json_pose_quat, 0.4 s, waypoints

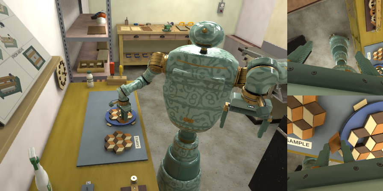R 142 -420 105, 1 1 -100, -52 -85 -2, 29. L 481 199 502, 0 0 -100, 0 -100 0, 110. Base. Camera 1087 69 935, -80 -30 -52, -37 93 4
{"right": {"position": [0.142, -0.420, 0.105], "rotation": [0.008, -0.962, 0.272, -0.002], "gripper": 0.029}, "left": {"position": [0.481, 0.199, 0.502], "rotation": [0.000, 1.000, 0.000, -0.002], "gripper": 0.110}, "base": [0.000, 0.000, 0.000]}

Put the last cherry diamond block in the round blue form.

{"right": {"position": [0.077, -0.462, 0.098], "rotation": [0.002, -0.885, 0.465, -0.001], "gripper": 0.021}, "left": {"position": [0.481, 0.200, 0.502]}}
